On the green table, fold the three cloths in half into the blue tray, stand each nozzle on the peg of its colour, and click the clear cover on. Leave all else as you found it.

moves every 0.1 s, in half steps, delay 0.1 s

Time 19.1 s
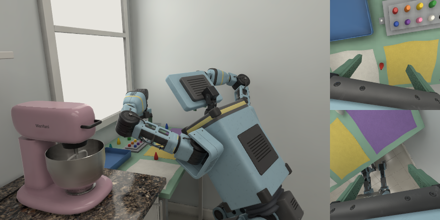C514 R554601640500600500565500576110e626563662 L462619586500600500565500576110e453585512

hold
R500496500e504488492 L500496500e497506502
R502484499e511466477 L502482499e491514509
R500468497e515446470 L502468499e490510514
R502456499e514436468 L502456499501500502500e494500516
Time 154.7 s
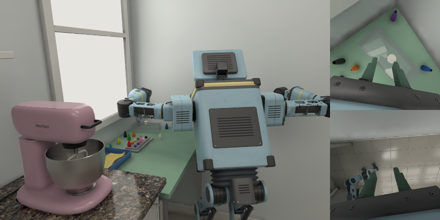C514 R684631636500600500598500482042e724587571 L451629694485593533591500541038e437588604

L481504587505472504500
L482504584505472504500
L481504577505474504500e543494567
L484508563505478504500
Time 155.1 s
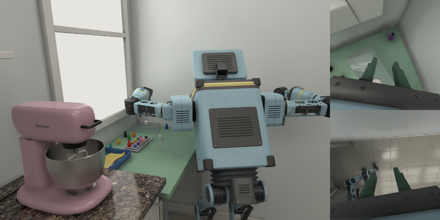C514 R684631636500600500598500482042e724587571 L448630711477592531581501558038e446588622

L484514550504484502500
L482526537501490502500
L482534530501494502500
L483540522
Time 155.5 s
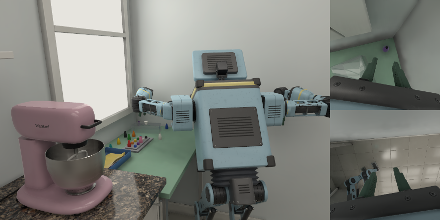C514 R684631636500600500598500482042e724587571 L444633725471591529571500570038e454588633

L486538515
L487532509
L493520507
L498510504
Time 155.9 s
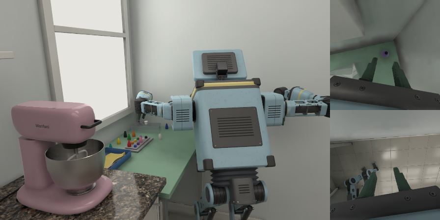C514 R684631636500600500598500482042e724587571 L441642729470591529570500571038e457592636

hold
hold
hold
L497506502
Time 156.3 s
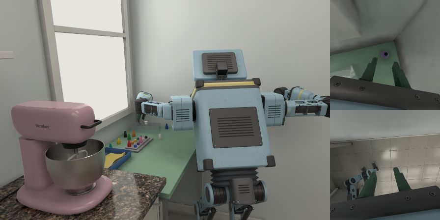C514 R684631636500600500598500482042e724587571 L441643729470591529570500571038e457593637

L492514506
L490522510
L488526511
L490530510
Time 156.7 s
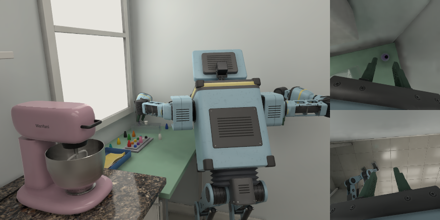C514 R684631636500600500598500482042e724587571 L439646731470591529570500571038e459594638

L491528509
L491526509
L491526509
L493524507
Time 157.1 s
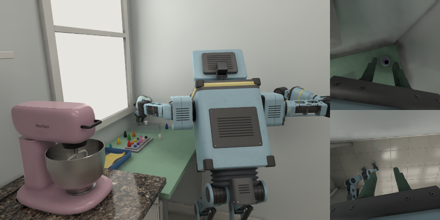C514 R684631636500600500598500482042e724587571 L437653733470591529570500571038e462597640

L495516506
L497508502
hold
hold
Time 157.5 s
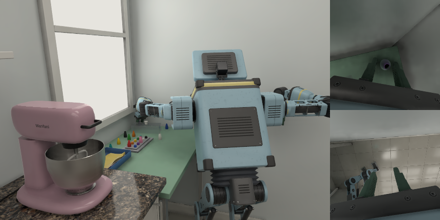C514 R684631636500600500598500482042e724587571 L436656734470591529570500571038e464599642

hold
L500500500500500500496
hold
L500500500500500500496
hold
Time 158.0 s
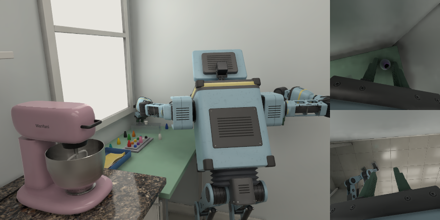C514 R684631636500600500598500482042e724587571 L436656734470591529570500571034e464599642

L500500500500500500496
hold
L500500500500500500496
hold
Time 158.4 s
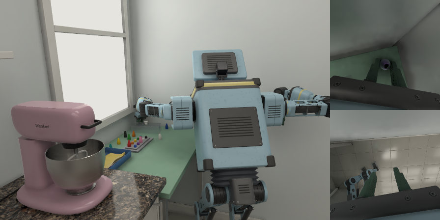C514 R684631636500600500598500482042e724587571 L436656734470591529570500571025e464599642

L500500500500500500496
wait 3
L500492497
L505484494
L509472491e482480486
L511464487
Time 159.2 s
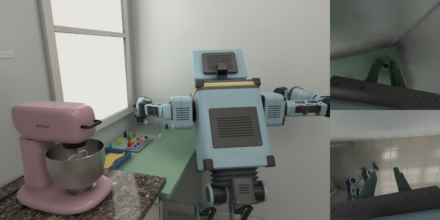C514 R684631636500600500598500482042e724587571 L436654733470591529570500571025e463598641

L512460486
L512460486
L512460486
L514458485
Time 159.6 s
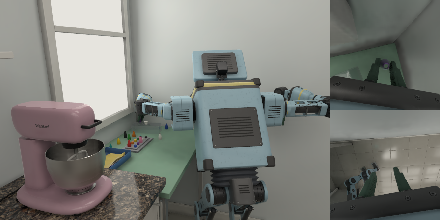C514 R684631636500600500598500482042e724587571 L439646730470591529570500571025e458593638

L516452481
L519446474
L518448460500506500500
L517456448500512500500e459480446
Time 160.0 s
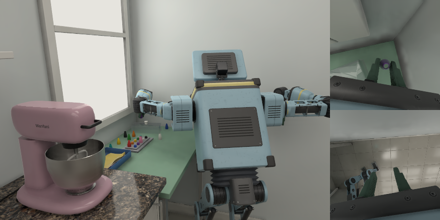C514 R684631636500600500598500482042e724587571 L442635726470591530570500571025e454589633

L516474432499520498500e452488433
L515492421499526498500e449498421
L515502411499530498500e449504408
L517502407499534498500
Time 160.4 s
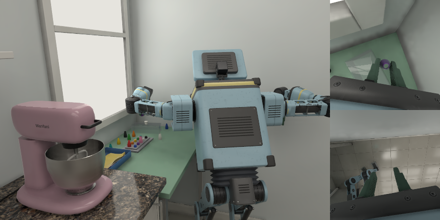C514 R684631636500600500598500482042e724587571 L446628714473590533578500563025e444587619

L517500407499534498500
L515504408497534500500
L514504406499534498500
L511504406499532498500
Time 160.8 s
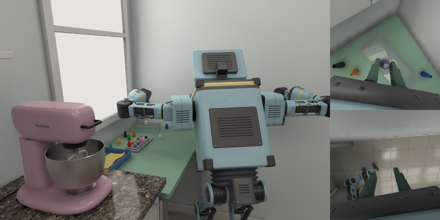C514 R684631636500600500598500482042e724586571 L449628694482590539591500542025e435588598

L508504408499530498500
L508504411499528498500
L503506412500526500500e500504404
L502508413500526500500e508508401
